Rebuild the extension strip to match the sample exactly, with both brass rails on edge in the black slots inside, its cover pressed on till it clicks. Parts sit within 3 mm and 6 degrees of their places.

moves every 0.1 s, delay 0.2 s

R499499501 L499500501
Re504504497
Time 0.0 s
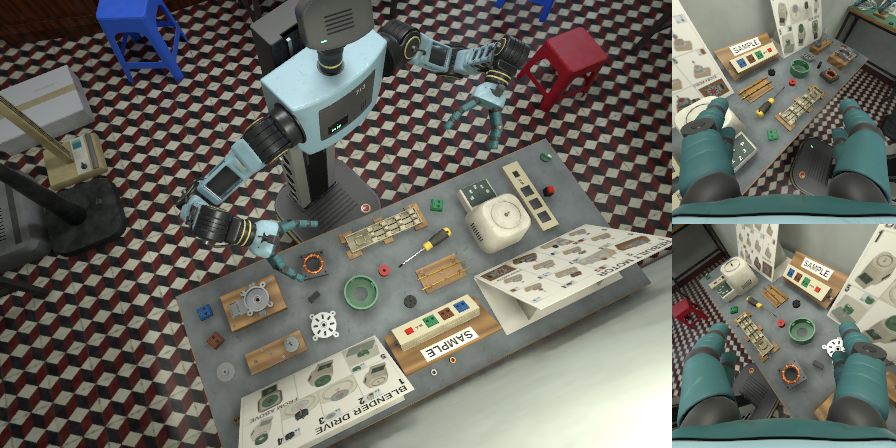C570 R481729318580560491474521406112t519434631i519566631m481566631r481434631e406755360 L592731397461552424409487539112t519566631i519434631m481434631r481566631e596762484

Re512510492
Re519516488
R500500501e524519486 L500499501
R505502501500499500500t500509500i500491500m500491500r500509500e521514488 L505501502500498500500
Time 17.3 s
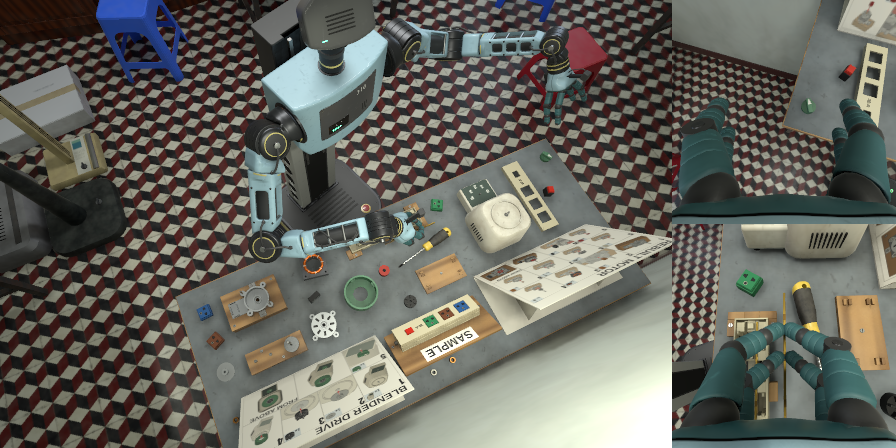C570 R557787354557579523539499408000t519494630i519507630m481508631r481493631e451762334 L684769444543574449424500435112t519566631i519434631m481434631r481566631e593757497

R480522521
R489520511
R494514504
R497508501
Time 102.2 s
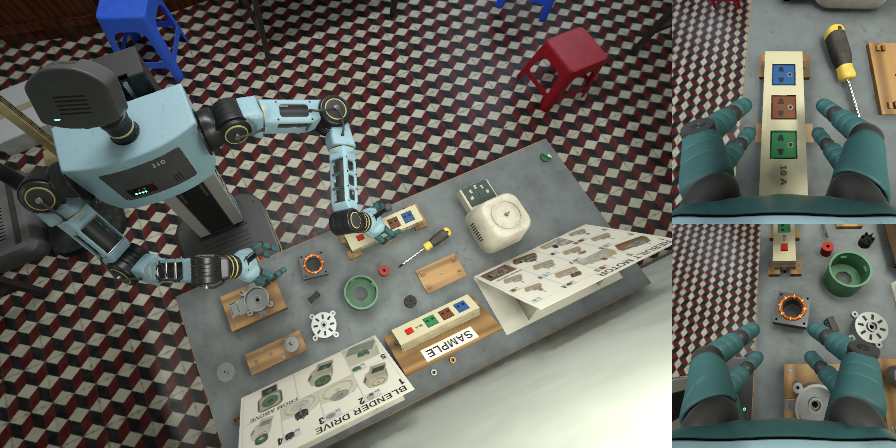C570 R458772321561575527540500408049t519467631i519532631m481532631r481468631e359769321 L541792358560575526540500408066t519541631i519459631m481459631r481541631e498738418

hold
Lt500494500i500506500m500506500r500494500
L499500501t500488500i500512500m500513500r500488500
Lt500488500i500512500r500488500
L499501501t500488500i500512500m500512500r500488500
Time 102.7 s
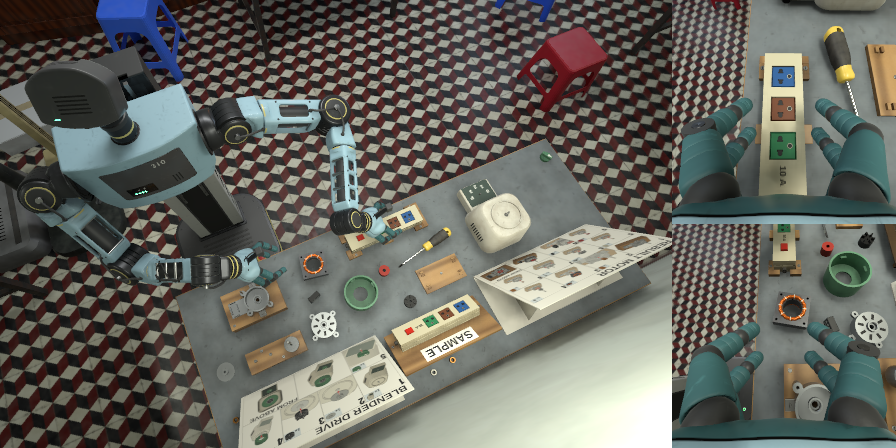C570 R458772321561575527540500408049t519467631i519532631m481532631r481468631e359769321 L541792357561575526540500408057t519536631i519463631m481463631r481537631e498738418

L498501501t500495499i500507499m500507499r500493499
L498502501t500485495i500523493m500523493r500477493
L498502501t500495499i500508498m500507499r500492498
L499503500t500485496i500521493m500521493r500478493
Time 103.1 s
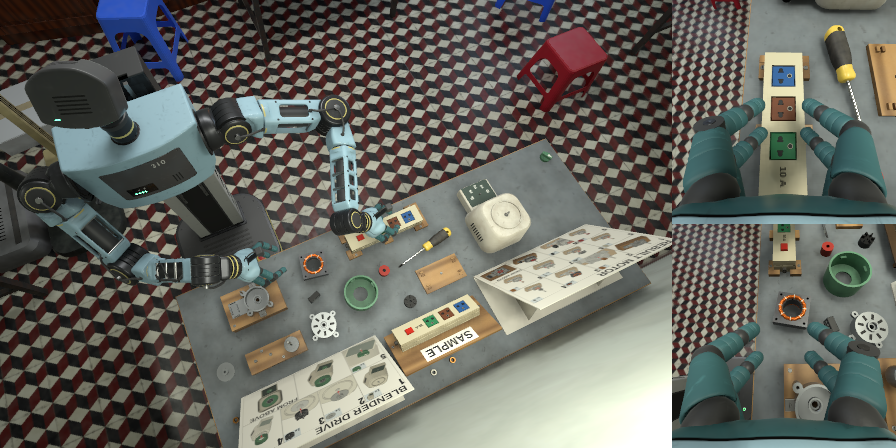C570 R458772321561575527540500408049t519467631i519532631m481532631r481468631e359769321 L541792358561575526540500408023t519520629i519481629m481482629r481519629e498738418

L499505500t500506503i500492503m500491503r500508503
L499507500
L498508501
L498509501i500493502r500510503
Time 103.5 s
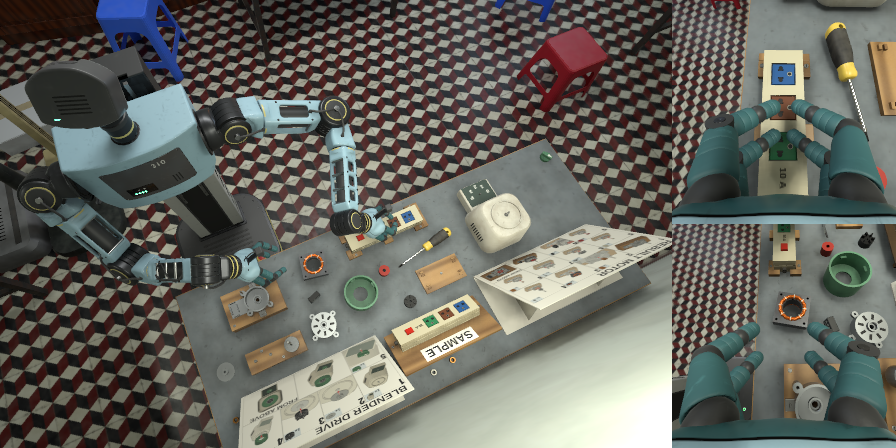C570 R458772321561575527540500408049t519467631i519532631m481532631r481468631e359769321 L542794357561575526540500408022t519521630i519483629m481483629r481515629e498739418

L498511501m500490503r500512503
L499512501m500488503r500514503
Lm500486504r500515503
Lm500484504r500517504
